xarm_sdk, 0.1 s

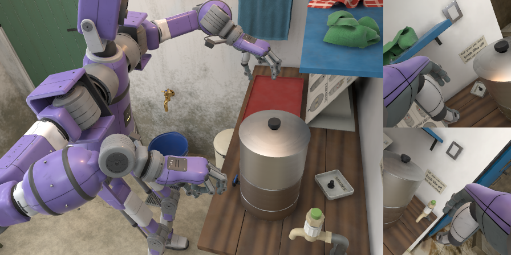R 398 -317 351, 30 8 -95, 92 24 31, 42, tips 15 19 124, 23 75 126, 6 75 126, -10 40 66. L 483 122 375, 25 -5 -97, -95 17 -26, 62, tips 14 -8 124, 24 -85 125, 6 -85 125, -10 -40 66. Base. Camera 538 -721 921, -26 70 -66, 96 25 -12
right.set_servo_cartesian([398.5, -316.6, 351.1, 162.0, -0.2, 104.7])
right.set_gripper_position(370)
right.move_thumb(15.1, 18.5, 124.3)
right.move_index(23.5, 75.3, 125.6)
right.move_middle(6.5, 75.3, 125.6)
right.move_ring(-9.8, 40.0, 65.8)
left.set_servo_cartesian([482.8, 122.0, 374.7, -165.2, -0.3, -100.4])
left.set_gripper_position(549)
left.move_thumb(14.5, -8.5, 124.1)
left.move_index(23.6, -85.4, 125.2)
left.move_middle(6.3, -85.5, 125.1)
left.move_ring(-9.7, -40.3, 65.8)
base.move(0.0, 0.0, 0.0)

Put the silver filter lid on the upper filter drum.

right.set_servo_cartesian([398.7, -317.0, 350.8, 162.0, -0.2, 104.7])
right.set_gripper_position(371)
right.move_thumb(14.7, 18.1, 124.3)
right.move_index(23.5, 75.3, 125.5)
right.move_ring(-9.9, 40.5, 65.1)
left.set_servo_cartesian([478.8, 141.3, 374.9, -166.0, 0.2, -100.5])
left.move_thumb(14.6, -8.2, 124.1)
left.move_index(23.6, -85.8, 125.2)
left.move_middle(6.3, -85.8, 125.1)
left.move_ring(-9.8, -40.3, 65.9)
base.move(-0.2, 0.0, 0.0)
